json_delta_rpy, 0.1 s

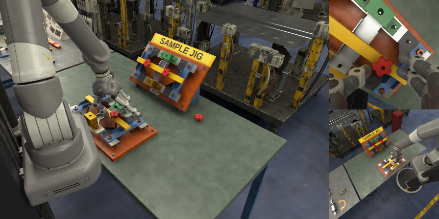R 298 289 118, 11 -7 -99, 83 -54 13, 50, tips 0 -38 176, 30 36 178, 0 36 178, -30 122 159. Base. Camera 105 -615 812, 35 72 -60, 90 -43 1

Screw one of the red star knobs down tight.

{"arm": {"position": {"x": -0.1, "y": -0.1, "z": 0.4}, "rotation": {"roll": -0.1, "pitch": 0.0, "yaw": 0.7}}}
